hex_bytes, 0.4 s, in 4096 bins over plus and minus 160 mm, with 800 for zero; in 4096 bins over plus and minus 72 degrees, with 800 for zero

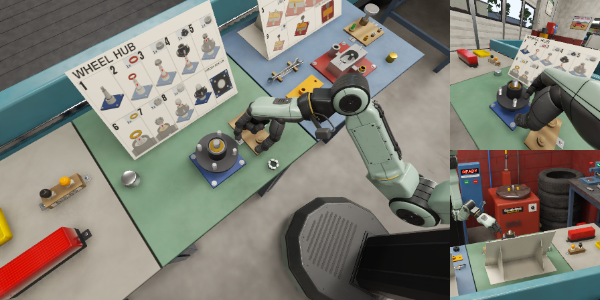R 74 583 276, -35 88 -32, -85 -15 51, 26, tips 20 25 149, 20 88 150, 8 52 90, -14 48 79. Camera 709, 1 92 39, 100 -1 0

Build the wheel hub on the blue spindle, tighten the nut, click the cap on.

72869D8788A571A697C6F800800800800800800800800800800800800
